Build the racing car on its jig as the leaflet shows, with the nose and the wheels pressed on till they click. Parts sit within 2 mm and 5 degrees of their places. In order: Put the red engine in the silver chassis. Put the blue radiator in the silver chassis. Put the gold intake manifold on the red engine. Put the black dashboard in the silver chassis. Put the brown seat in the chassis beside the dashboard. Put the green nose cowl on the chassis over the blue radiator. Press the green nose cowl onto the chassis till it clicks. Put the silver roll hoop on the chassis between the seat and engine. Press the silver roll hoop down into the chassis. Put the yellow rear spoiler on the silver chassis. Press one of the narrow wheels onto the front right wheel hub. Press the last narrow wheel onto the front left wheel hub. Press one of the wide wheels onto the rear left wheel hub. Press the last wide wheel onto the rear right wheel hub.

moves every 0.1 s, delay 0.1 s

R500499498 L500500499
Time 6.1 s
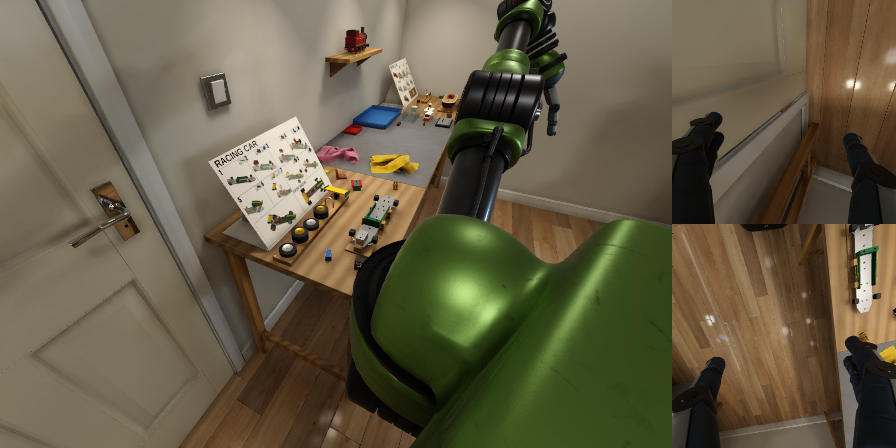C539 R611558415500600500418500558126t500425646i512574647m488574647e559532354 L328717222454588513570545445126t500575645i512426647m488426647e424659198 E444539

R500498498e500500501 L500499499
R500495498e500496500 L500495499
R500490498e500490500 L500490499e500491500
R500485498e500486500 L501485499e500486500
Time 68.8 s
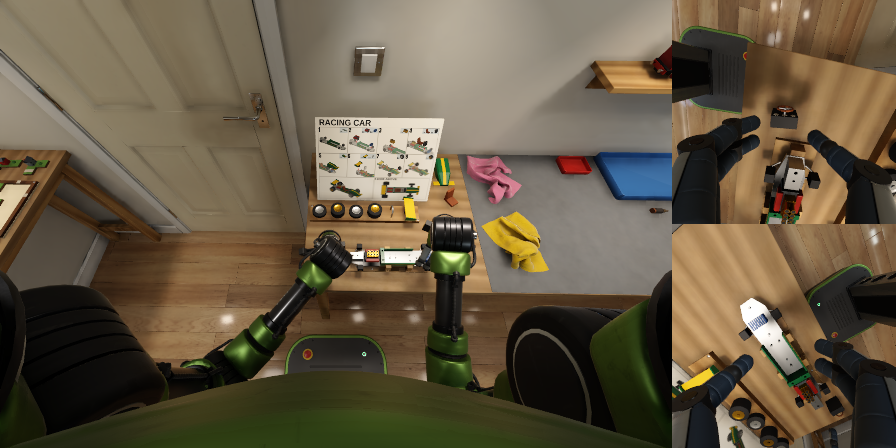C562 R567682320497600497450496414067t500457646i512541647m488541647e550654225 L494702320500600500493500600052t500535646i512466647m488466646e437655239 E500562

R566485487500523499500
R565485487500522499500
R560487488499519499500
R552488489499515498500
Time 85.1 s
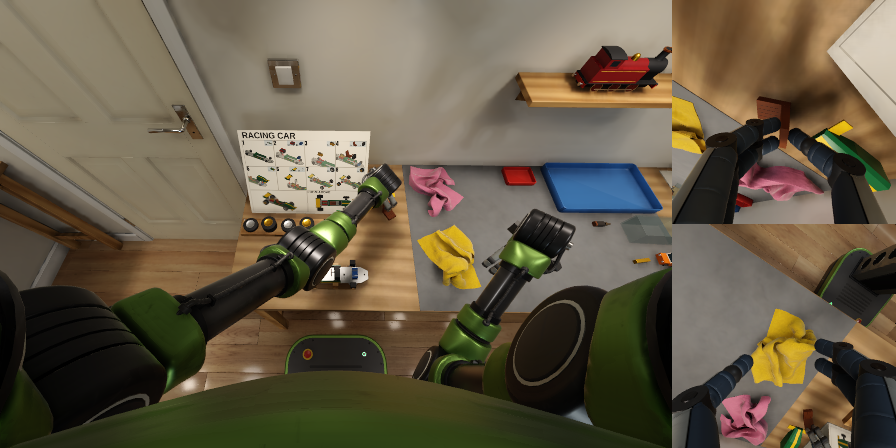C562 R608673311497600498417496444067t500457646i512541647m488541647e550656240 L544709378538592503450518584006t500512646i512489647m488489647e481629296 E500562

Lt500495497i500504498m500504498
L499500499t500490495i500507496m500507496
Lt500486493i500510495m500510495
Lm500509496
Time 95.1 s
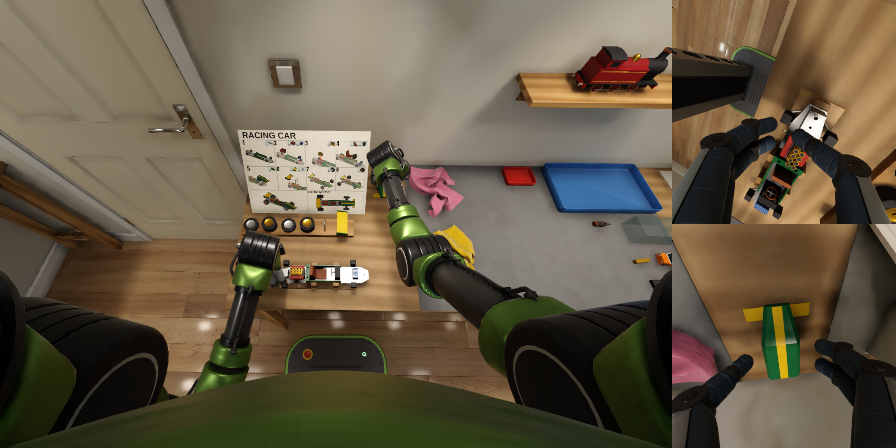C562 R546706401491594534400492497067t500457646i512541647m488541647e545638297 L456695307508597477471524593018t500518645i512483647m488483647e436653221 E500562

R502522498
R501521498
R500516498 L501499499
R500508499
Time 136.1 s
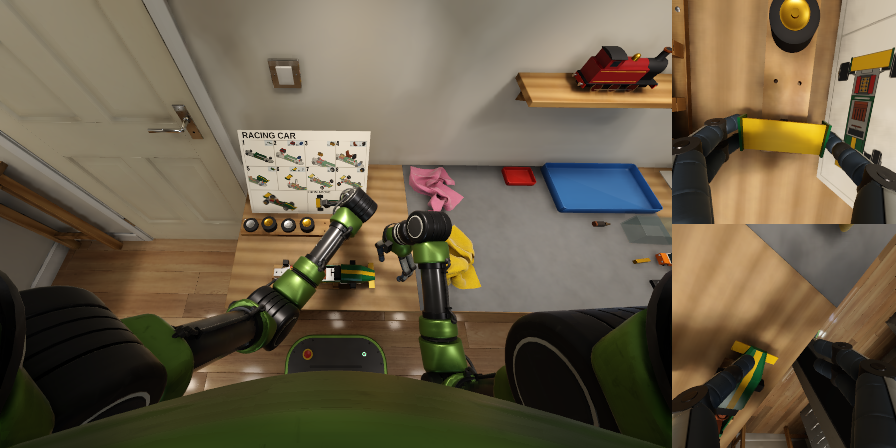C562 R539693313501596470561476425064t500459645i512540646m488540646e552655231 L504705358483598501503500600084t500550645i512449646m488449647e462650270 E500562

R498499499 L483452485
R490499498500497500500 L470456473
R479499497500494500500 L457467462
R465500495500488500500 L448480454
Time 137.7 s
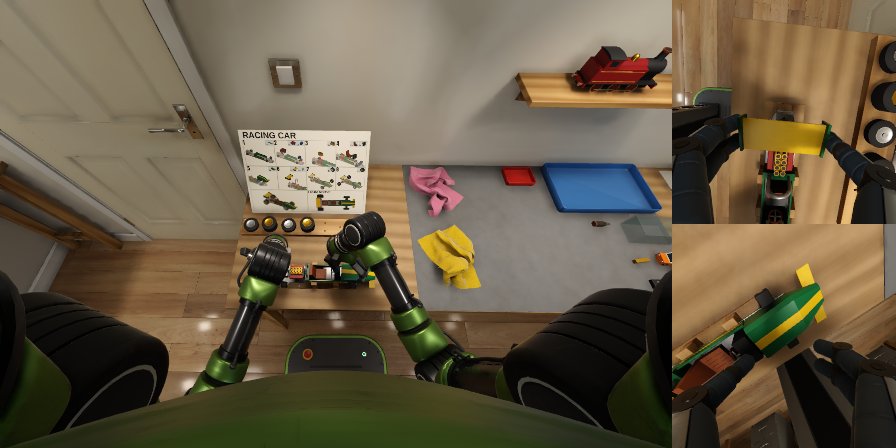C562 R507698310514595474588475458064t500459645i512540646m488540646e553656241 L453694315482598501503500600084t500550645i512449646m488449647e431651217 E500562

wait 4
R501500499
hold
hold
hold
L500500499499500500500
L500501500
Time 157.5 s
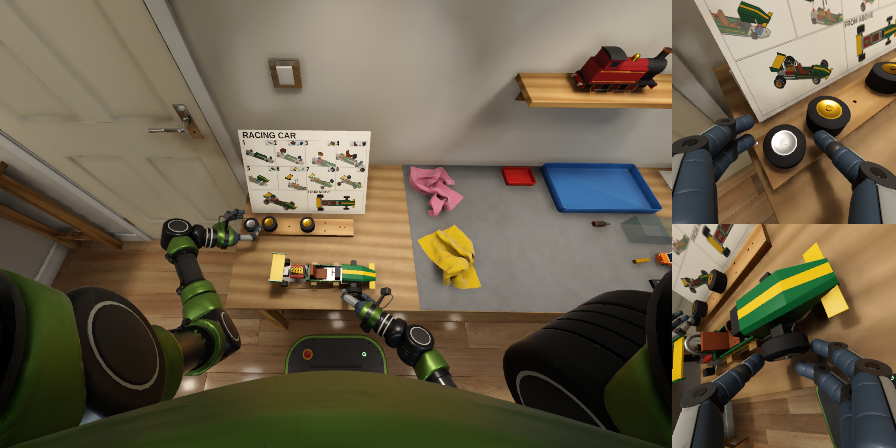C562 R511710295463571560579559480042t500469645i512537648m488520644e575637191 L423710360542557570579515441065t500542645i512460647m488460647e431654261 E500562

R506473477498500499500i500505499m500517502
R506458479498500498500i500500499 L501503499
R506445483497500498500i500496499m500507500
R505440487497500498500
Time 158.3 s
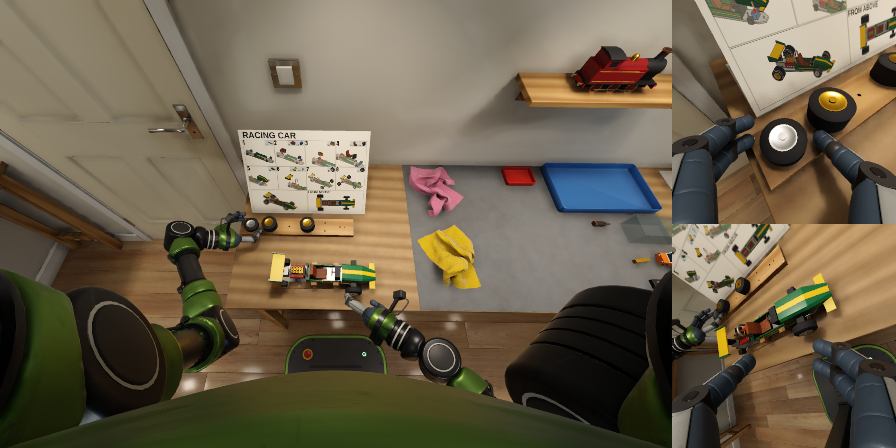C562 R514680284466576556581554477062t500460645i512539646m488538646e595621183 L423712360542557570579515441064t500541645i512460647m488460647e430653262 E500562

R501482497
R500492500
Lt500502500
R500500500
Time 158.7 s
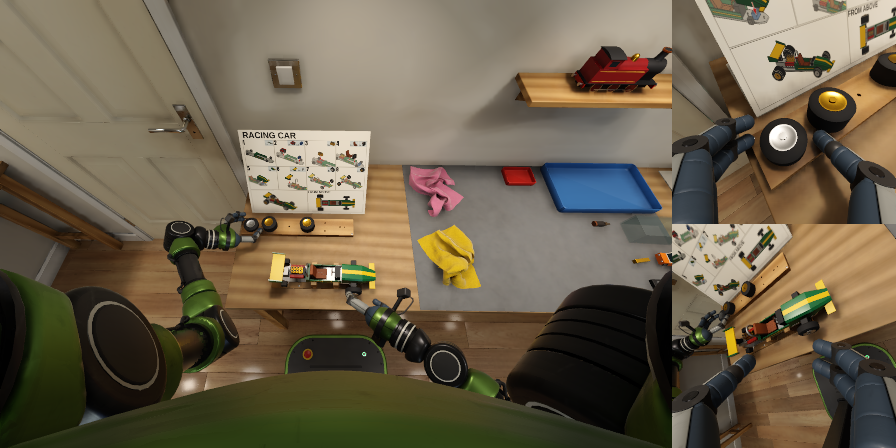C562 R514674284466576555581553476062t500460645i512539646m488539646e601618185 L423712360542557570579515440064t500541646i512460647m488460647e430653262 E500562

hold
R500500499 Lt500502500
hold
Lt500503500
Lt500497500i500504500m500504500
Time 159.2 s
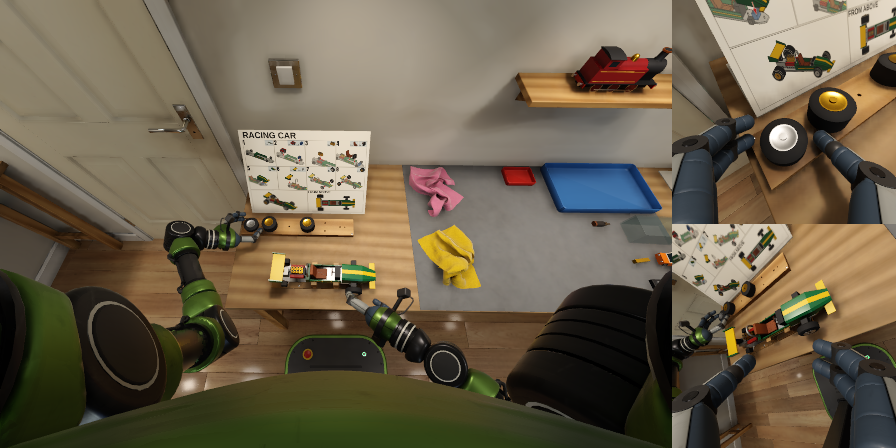C562 R515674284466576555581553476062t500460645i512539646m488539646e601618185 L423712360542557570579515441064t500541646i512460647m488460647e430653262 E500562

Lt500488500i500512500m500512500
Li500512500
Lt500492500i500506500m500506500
Lt500492498i500507499m500507498
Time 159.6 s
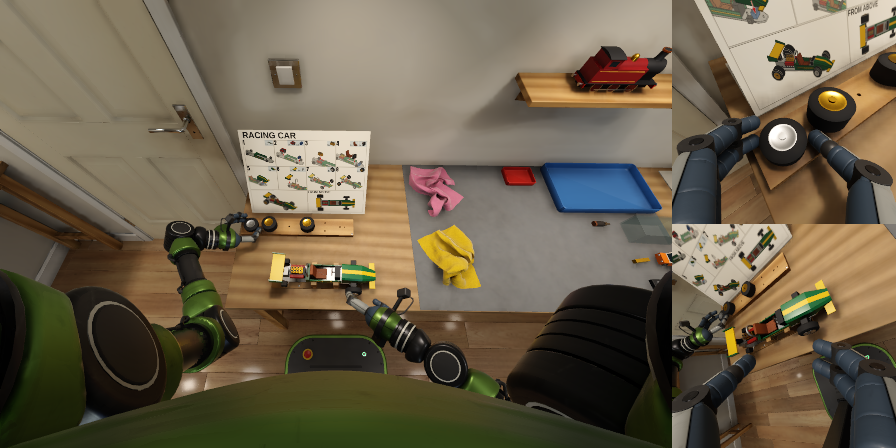C562 R514674284466576555581553476062t500460645i512539646m488539646e601618185 L423713360542558570579515440048t500533646i512468647m488468647e430653262 E500562

Lt500479493i500515496m500518495
Lt500466486i500525492m500529491
Lt500467486i500522492m500531490
L499497500t500468486i500516494m500535488
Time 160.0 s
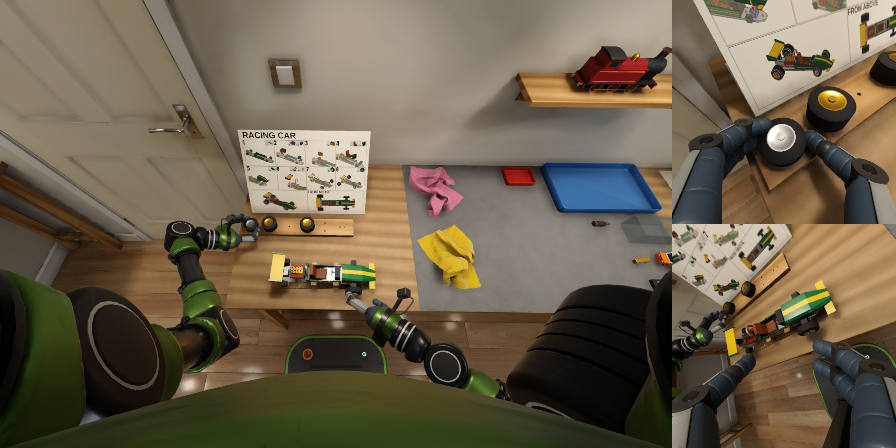C562 R515674284466576555581553476062t500460645i512539646m488539646e601618185 L423713360542558570579515440036t500528644i512483643m488468647e430653262 E500562

L498487500t500473490i500504499m500532490
L500475500497499501500t500479494i500496503m500529492
L511463498491498503500t500484496i500491504m500526493
L526457494485496505500t500490498i500490504m500523495
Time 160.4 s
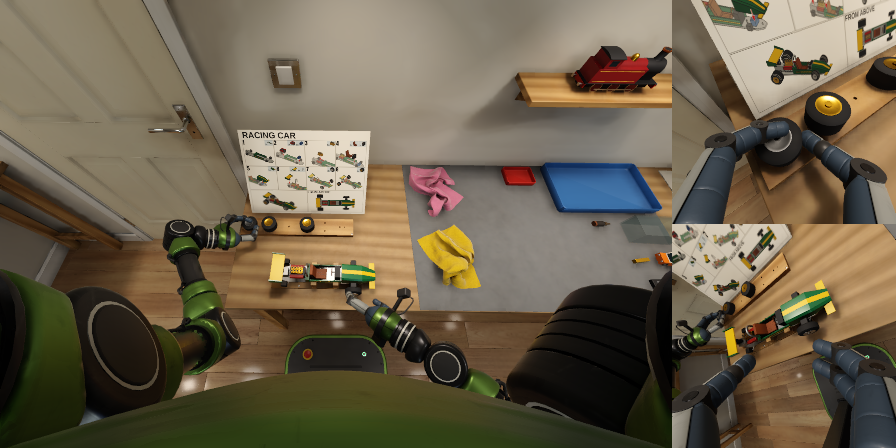C562 R514674284466576555581553476062t500460645i512539646m488539646e601618185 L423709360541559570579515441028t500524643i512496639m488464648e431654261 E500562

L545464490480495506500t500496500i500489504m500518497
L558475487476494507500t500496500i500493503
L564486486474493507500i500494502m500522495
L565491485473493507500t500492498i500497501
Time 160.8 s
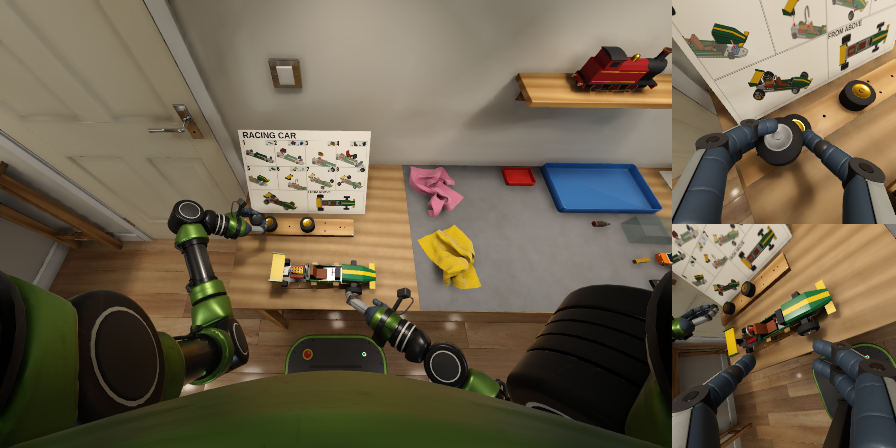C562 R515674284467576555581553476062t500460645i512539646m488539646e601618185 L437697357532576556582508443036t500527645i512484644m488465648e437655256 E500562

L564495486472493507500m500518496
L563496487471493507500
L562498487471493507500t500489497
L562499487471492507500t500488497i500501500m500518496
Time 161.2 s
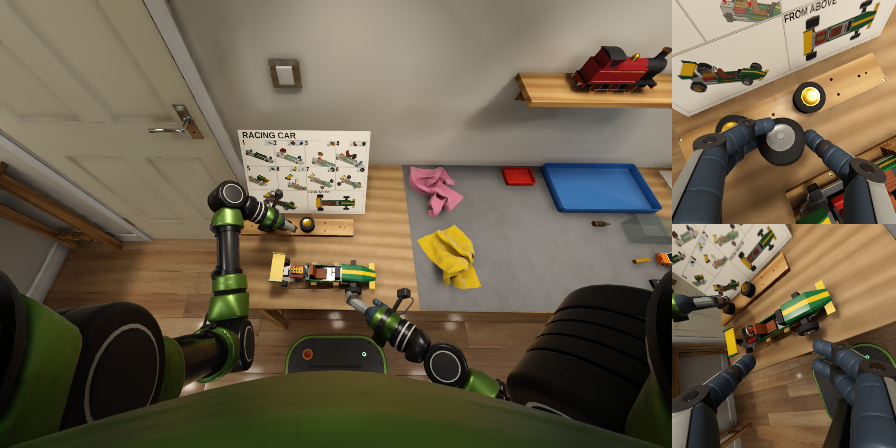C562 R515674284467576555581553476062t500460645i512539646m488539646e601618185 L460695351520594529586498450038t500529645i512482645m488467647e441655259 E500562

L562501486471492508500
L563501486470493508500
L563503486471493507500t500489497
L563506486471493507500m500516497
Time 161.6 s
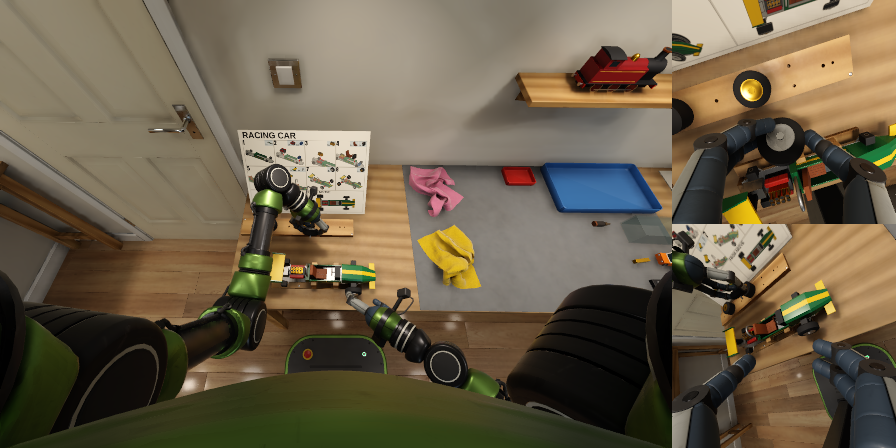C562 R514674284467576555581553476062t500460645i512539646m488539646e601618185 L482696345508600495591491460037t500529645i512482645m488467647e446652271 E500562

L562512486473493507500
L559519487474493507500t500490498i500499500m500518496
L547529489478494506500
L532535491481494505500
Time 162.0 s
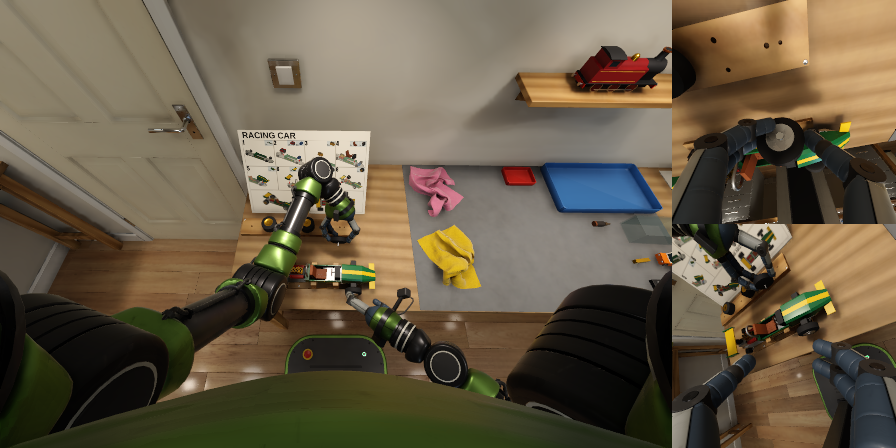C562 R514674283467576555581553476062t500460645i512539646m488539646e601618185 L504700339500592461595489472037t500528645i512482645m488467647e457645285 E500562

L517531488487496503500
L507521485492497502500
L502511487496498500500
Lt500492498i500499500m500517496
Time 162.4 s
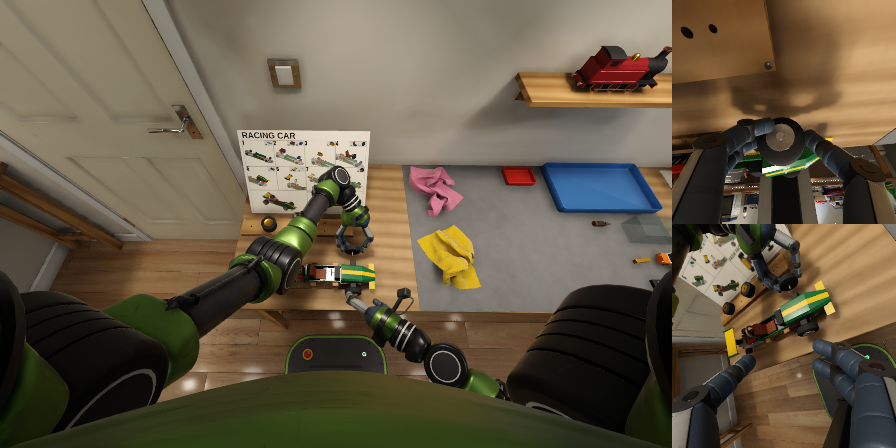C562 R514674283466576555581553476062t500460645i512539646m488539646e601618185 L513710335497583444597490479037t500529645i512482645m488467647e464637295 E500562

L499501497t500496499i500496501m500514497
Lt500497499i500495501m500512497
Lt500495499m500513497
Lt500490498i500501500m500514497
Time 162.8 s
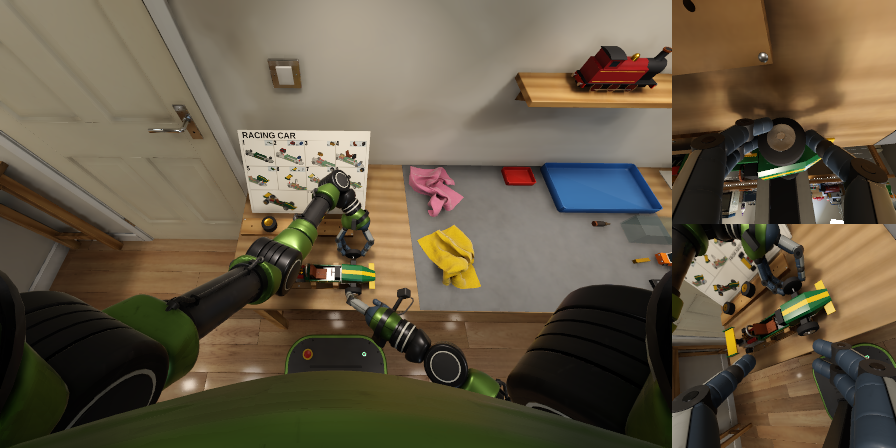C562 R514674283466576555581553476062t500460645i512539646m488539646e601618185 L513711333498582443597489480040t500530645i512479645m488468647e464638295 E500562

Lt500484496i500507498m500518496
L498499499t500477493i500512496m500523494
Lt500476492i500512496m500526493
Lt500480494i500506498m500526493
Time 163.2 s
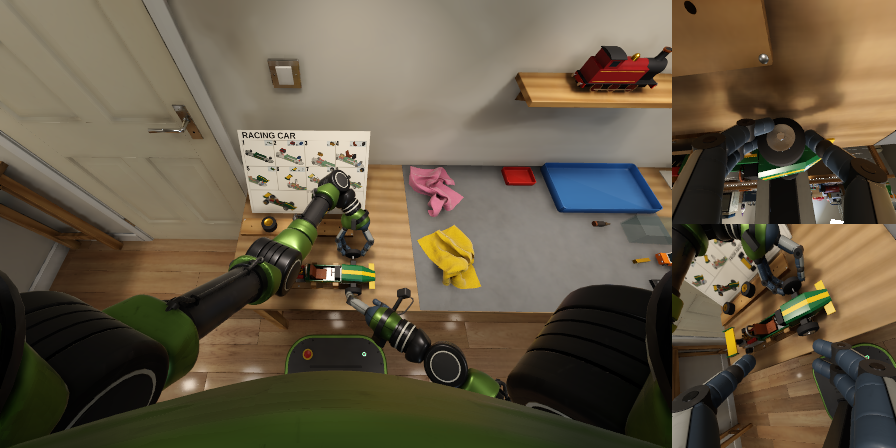C562 R514674283466576555581553476062t500460645i512539646m488539646e601618185 L513711333498582443597489480036t500528645i512483644m488467647e464638295 E500562

Lt500489497i500497501m500520495
Lt500496500i500490503m500515497
Lt500499500i500488503m500513497
Lt500498500i500491503m500515497
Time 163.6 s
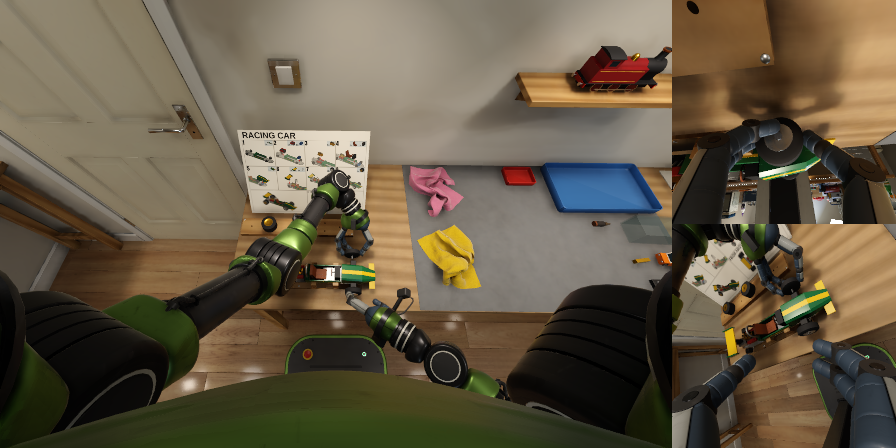C562 R514674283466576555581553476062t500460645i512539646m488539646e601618185 L513711333498582443597489480035t500527645i512486643m488466647e464638295 E500562

Rt500496500i500504500m500504500 L499499498500501500500i500496501
L501500498499502500500t500491498i500501500m500515497
L502500497499502500500t500483496i500507498m500518496
L503499497499502500500t500479494i500510497m500521494
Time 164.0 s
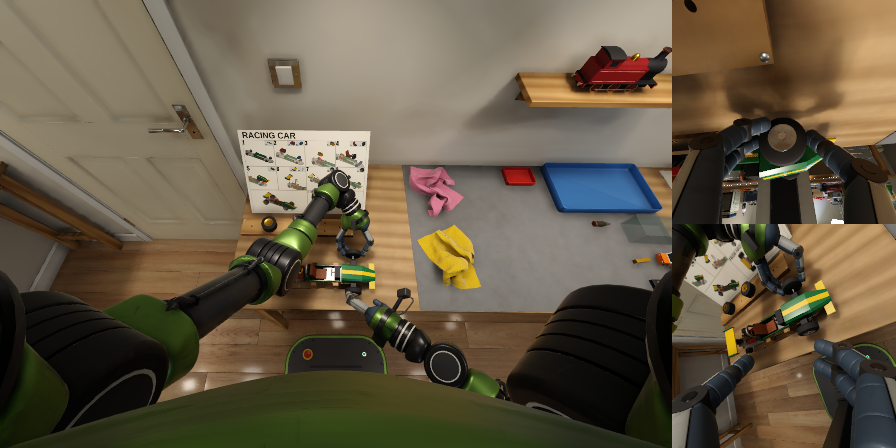C562 R514674283466576555581553476067t500458645i512541647m488541646e601618185 L513711333497582442597489480041t500531646i512478645m488469647e464637295 E500562

L502499496499502500500t500478493i500510497m500524493
Lt500483495i500504499m500522495
L500499498t500491498i500496501m500518496
Lt500498500i500490503m500513498
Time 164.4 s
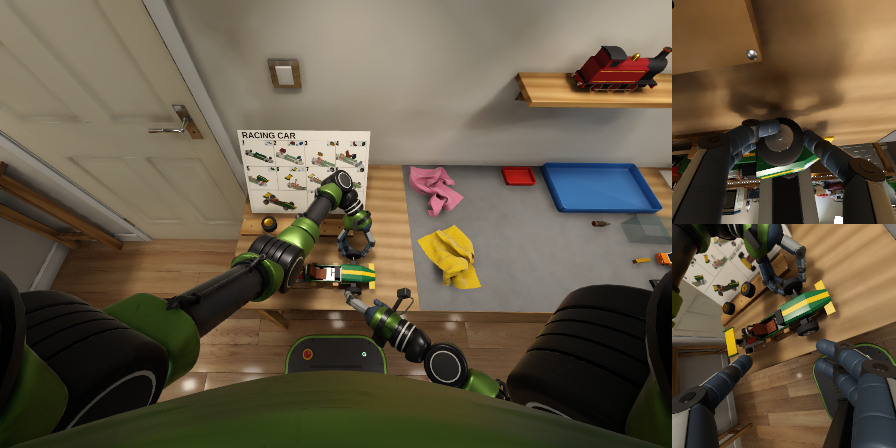C562 R514674283466576555581553476069t500456645i512543646m488542646e601618185 L514711332496581441597489477033t500527645i512488643m488466647e465636296 E500562

Li500490503
Lm500514497
Lt500494499i500498500m500514497
Lt500489497i500503499m500516496
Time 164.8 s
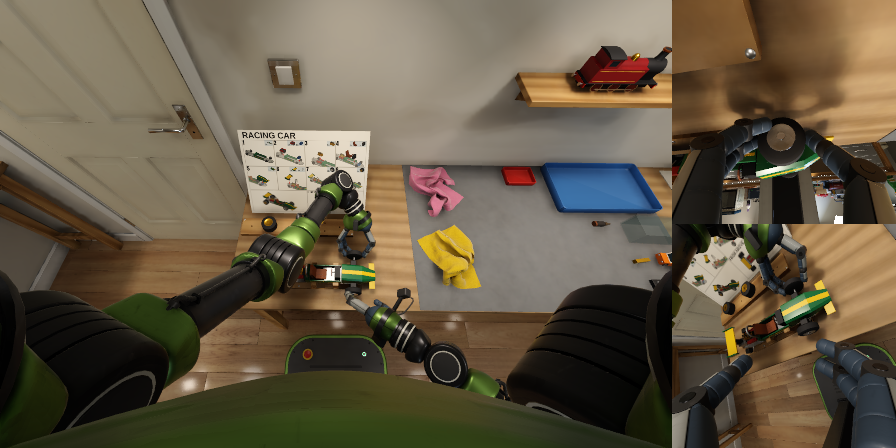C562 R514674283466576555581553476069t500456645i512543646m488542646e601618185 L514711332496581441597489477040t500530646i512478646m488468647e466636296 E500562

Lt500485496i500507498m500519496
Lt500482495i500508498m500521495
Lt500480494i500508498m500523494
Lt500483495i500503499m500523494
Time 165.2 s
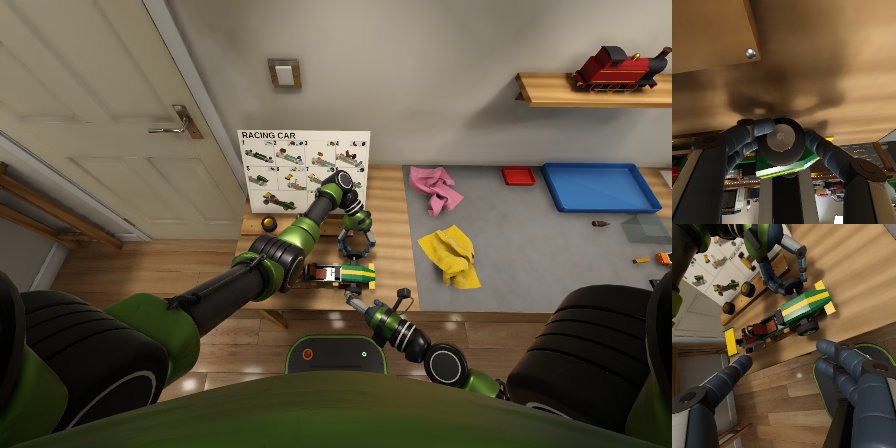C562 R514674283466576555581553476069t500456645i512543646m488542646e601618185 L514711332496581441597489477037t500529645i512483644m488467647e466636296 E500562

Lt500491498i500496501m500516496
Lt500498500i500490503m500512498
L498499499500499500500m500511498
L496499499500498500500m500513497
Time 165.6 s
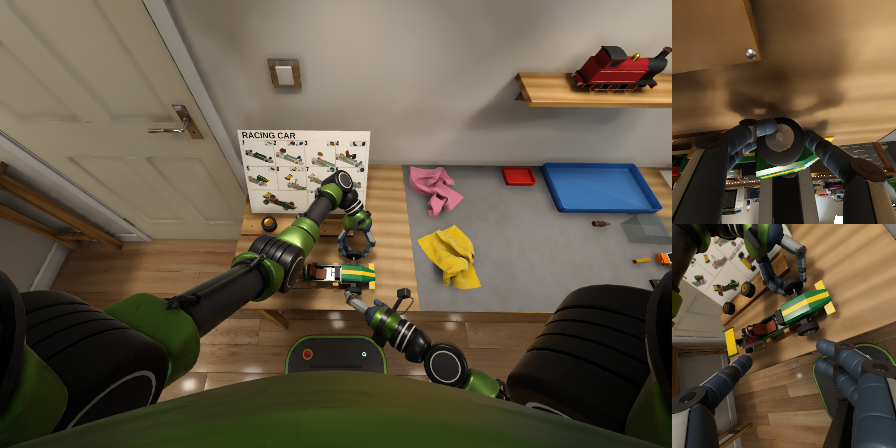C562 R514674283466576555581553476069t500456645i512543646m488542646e601618185 L514711332496581441597489477037t500529645i512482644m488467647e466636296 E500562

Lt500493499i500499500m500514497
Lt500488497i500504498m500516496
L499500497500499500500t500484495i500508497m500519495
L499500495t500481495i500508498m500521495
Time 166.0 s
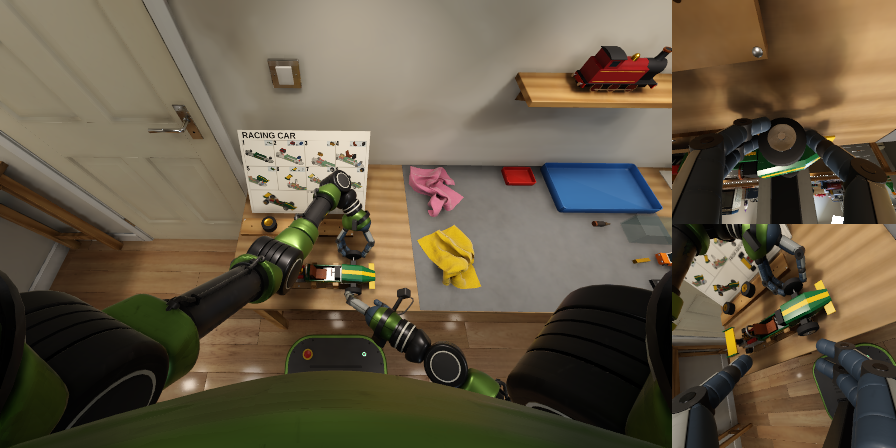C562 R514674283466576555581553476069t500456645i512543646m488542646e601618185 L514711332497581441597489479040t500530646i512478645m488468647e465637295 E500562

L499500494t500481494i500507498m500523494
L499499493t500480494i500506498m500525493
L499499493t500487496i500499500m500520495
L498499493t500494499i500493502m500515497
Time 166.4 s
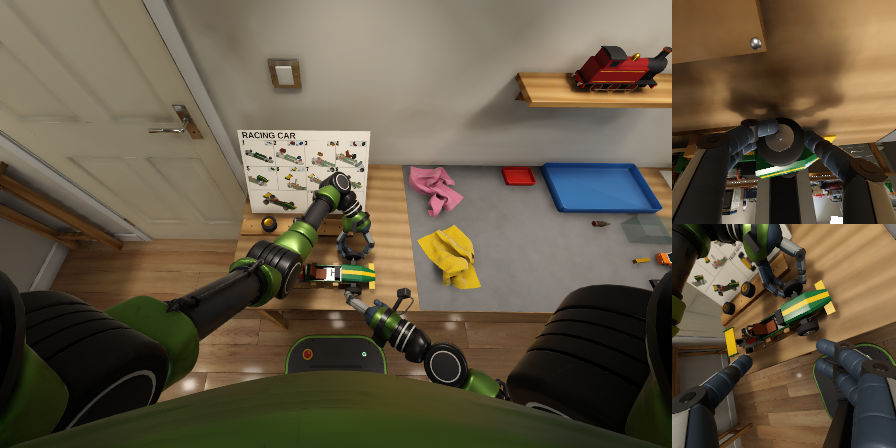C562 R514674283466576555581553476069t500456645i512543646m488542646e601618185 L514711331497581441597489480034t500528645i512487643m488467647e464639293 E500562

L498500493t500497500i500490503m500512498
L499500494t500497500m500514497
L499501493t500494499i500498501m500515497
L499502490t500489497i500503499m500518496
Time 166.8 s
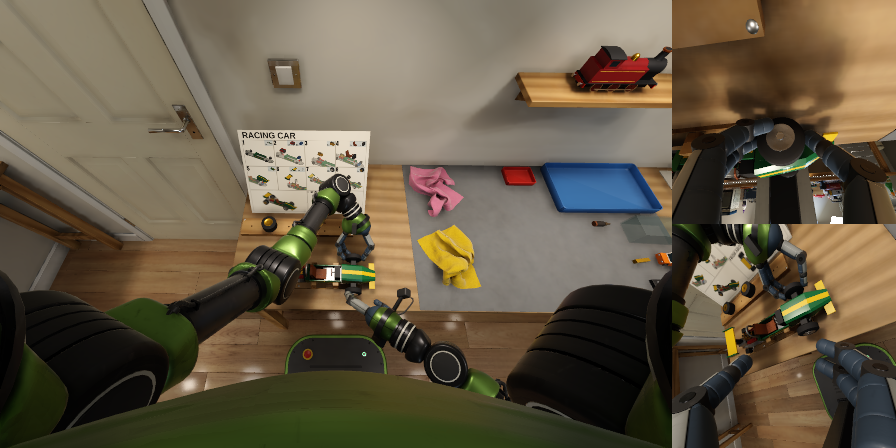C562 R514674283466576555581553476069t500456645i512543646m488542646e601618185 L513711329497581441597489480039t500529645i512480645m488467647e463640291 E500562

L499503487t500486496i500506498m500520495
L499503485t500484496i500508498m500522495
L498504485t500481495i500511497m500525494
Lt500476491i500512497m500526494
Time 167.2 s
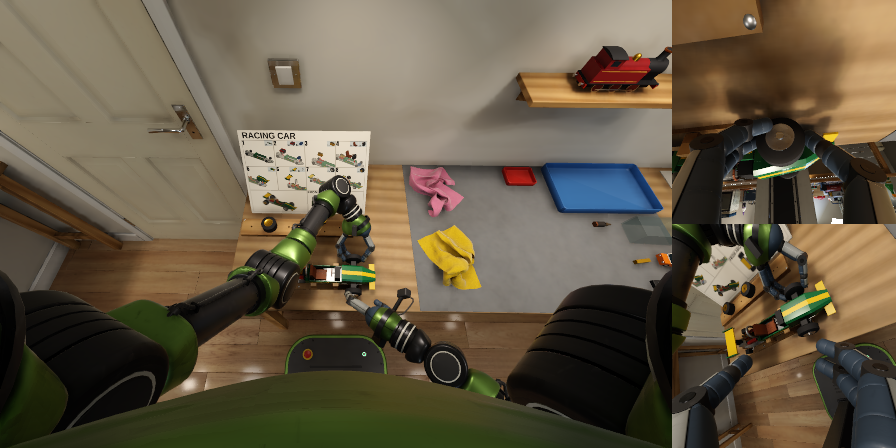C562 R514674283466576555581553476069t500456645i512543646m488542646e601617184 L513711327497582442597489480038t500528645i512480644m488467647e463642288 E500562

L498504485
L498504486
L498503490
L498501494
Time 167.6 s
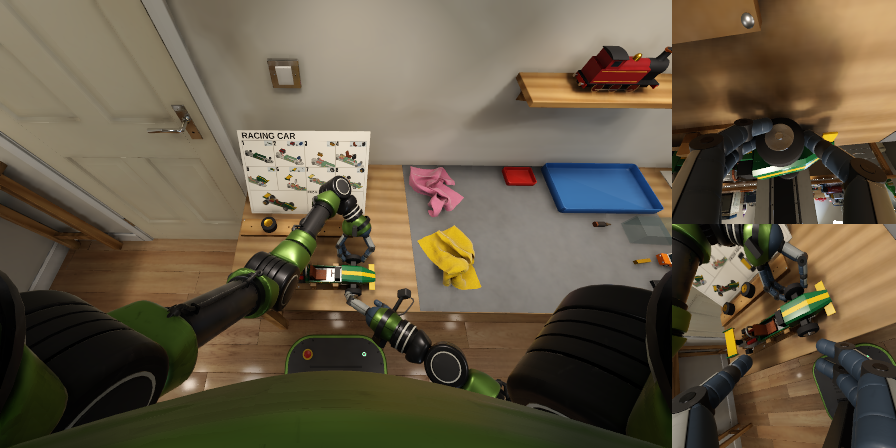C562 R514674283466576555581553476069t500456645i512543646m488542646e602617184 L513711327497582443597489479037t500527644i512479644m488467647e462642287 E500562

L498500498t500476491i500513496m500527493
L498499501
L498499503t500477492i500508498
L498500504t500479493i500500501m500526494
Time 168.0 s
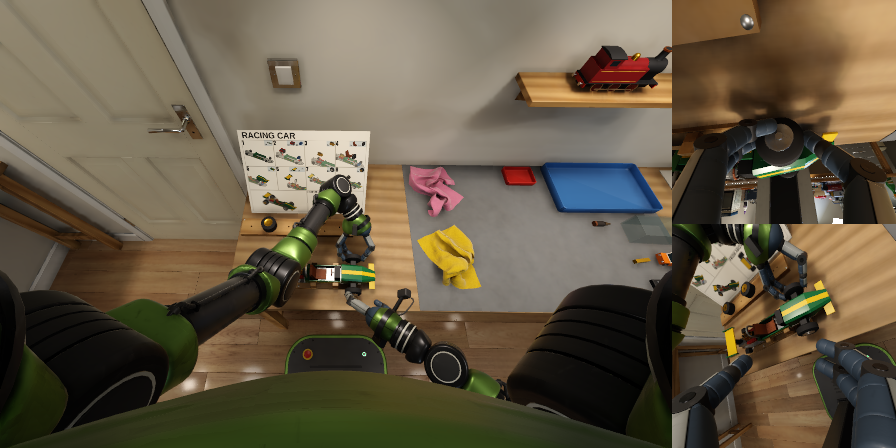C562 R514674283466576555581553476069t500456645i512543646m488542646e602617185 L513711328496581442597489479034t500527644i512486642m488466647e463641290 E500562

L499500504t500481494i500495503m500524494
Lt500487497i500491504m500520496
Lt500489497i500490503m500518496
Li500493502m500519496
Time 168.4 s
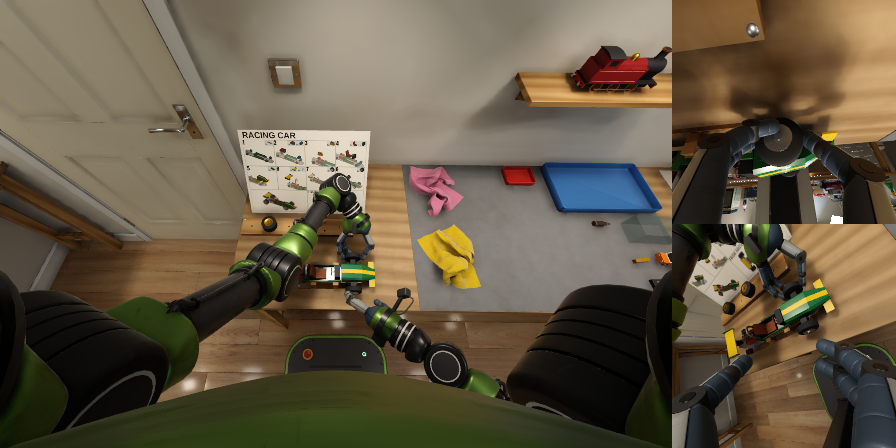C562 R514674284466576555581553476069t500456645i512543646m488542646e601618185 L513711330497581441597489480034t500526644i512486643m488465647e464639292 E500562

Lt500488496i500499500m500520495
Lt500486496i500504499m500522495
Lt500483495i500508498m500524494
Lt500482494m500525494
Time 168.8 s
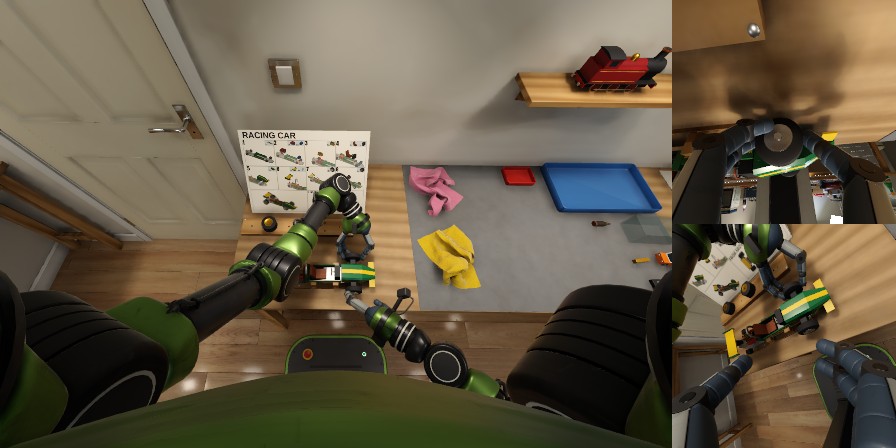C562 R514674284466576555581553476069t500456645i512543646m488542646e601618185 L513711330497581441597489480036t500527644i512482644m488465647e464639293 E500562

Lt500486496i500503499m500519496
L499499502t500495499i500499500m500507499
Lt500501500i500496501m500499500
L499499503t500502500i500495501m500498500
L499498505501500499500t500503500i500494501m500497500
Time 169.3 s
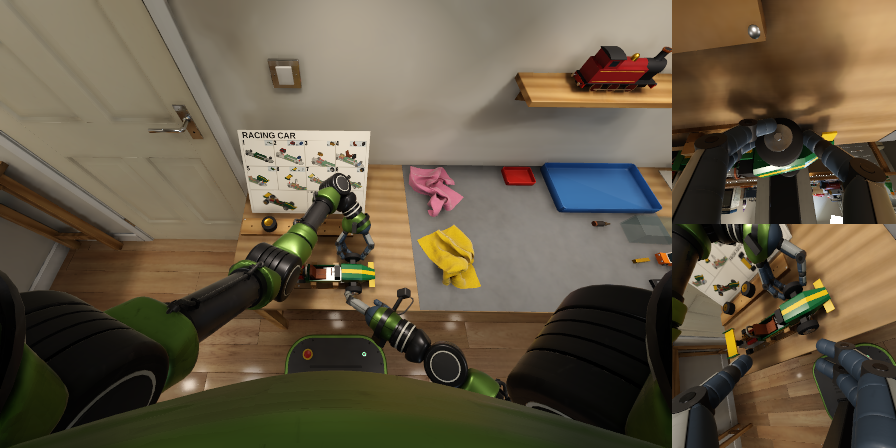C562 R514674284466576555581553476069t500456645i512543646m488542646e601618185 L513711330497581441597489480038t500528645i512483644m488464648e464639293 E500562

L498493511504500500500t500504500i500494500m500496500
L494488518508500500500t500512500i500482501m500490499
L479486522515499500500t500511501i500482502m500494500
L463486521522499501500m500499500
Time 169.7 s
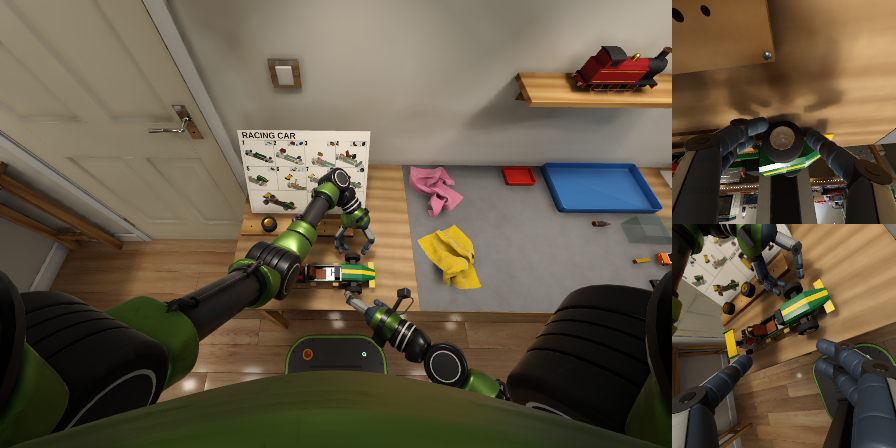C562 R514674283466576555581553476069t500456645i512543646m488542646e601618185 L512709335497584446597490479054t500536645i512471645m488458647e463639293 E500562

L452487517528498501500i500492501m500503500
L449487514531498501500
L449489512532498501500t500501500m500502499
L451490512532498501500
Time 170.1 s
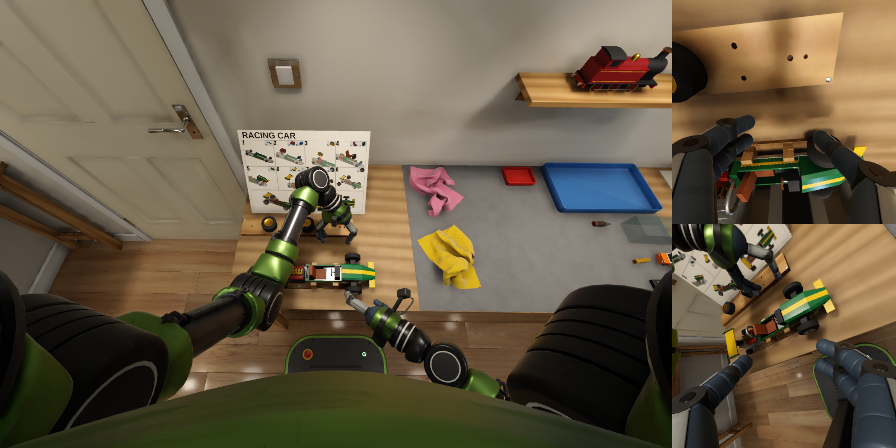C562 R514674283466576555581553476069t500456645i512543646m488542646e601618185 L496705343498598478598497480064t500541646i512460647m488459647e454648279 E500562

L452491511532498502500
L452492511532498502500
L452493510532497502500
L452493510533497502500
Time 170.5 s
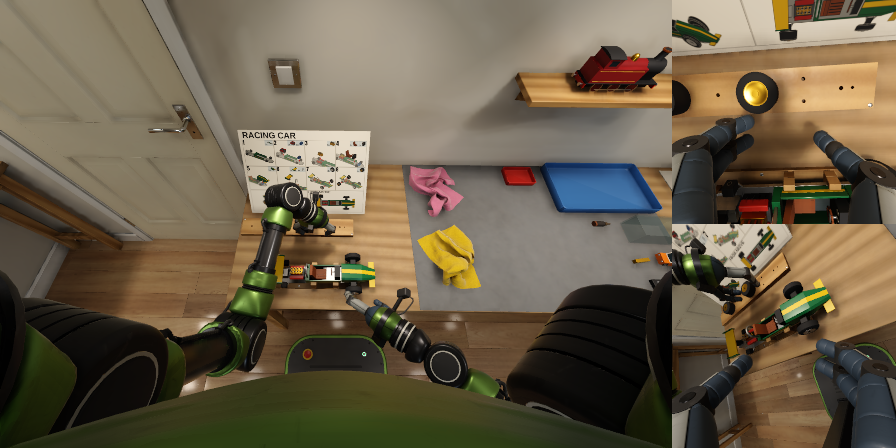C562 R514674283466576555581553476069t500456645i512543646m488542646e601618185 L479702348497598517598506483065t500541646i512460647m488460646e445654260 E500562

L452493510533498501500
L451493511533498502500
L450494511532498502500
L449495511531497502500
